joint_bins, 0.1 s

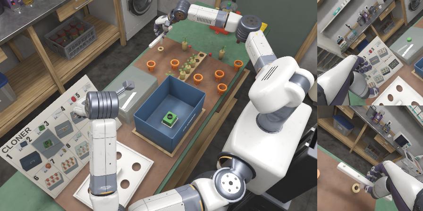R joints 97 50 -96 65 83 -54 19, 729 -392 134, 4 0 -100, 100 0 4, 13, tips 15 32 124, 24 60 125, 6 60 126, -9 40 59, -21 40 54. L joints 98 57 -53 104 82 -101 34, 520 280 337, 0 0 -100, -99 17 0, 59, tips 15 -10 124, 21 -85 126, 4 -84 125, -12 -85 122, -27 -87 109. Torso joints 644. Base. Camera 105 510 1022, 33 -46 -82, -82 -58 -1

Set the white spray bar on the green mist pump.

134 131 129 144 123 120 141 0 128 128 128 128 128 128 128 128 128 128 128 128 128 128 128 128 128 128 128 128 128 128 159 128 128 128 128 128 128 128 128 128 128 128 128 128 128 128 128 128 128 128
